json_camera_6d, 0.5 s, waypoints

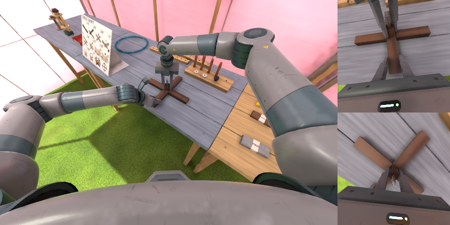R -9 -167 764, 0 56 83, 100 7 -5, 34. L -78 -78 726, 38 -1 93, 81 49 -33, 40. Base. Camera 581, 0 -56 -83
{"right": {"position": [-0.009, -0.167, 0.764], "rotation": [0.084, -0.828, 0.555, 0.996, 0.071, -0.045], "gripper": 0.034}, "left": {"position": [-0.078, -0.078, 0.726], "rotation": [0.448, -0.874, -0.188, 0.811, 0.486, -0.326], "gripper": 0.040}, "base": [0.000, 0.000, 0.000]}

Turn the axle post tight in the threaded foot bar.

{"right": {"position": [-0.010, -0.167, 0.764], "rotation": [0.582, -0.675, 0.454, 0.813, 0.483, -0.325], "gripper": 0.000}, "left": {"position": [-0.078, -0.078, 0.725], "rotation": [0.438, -0.879, -0.189, 0.818, 0.476, -0.323], "gripper": 0.029}, "base": [0.000, 0.000, 0.000]}
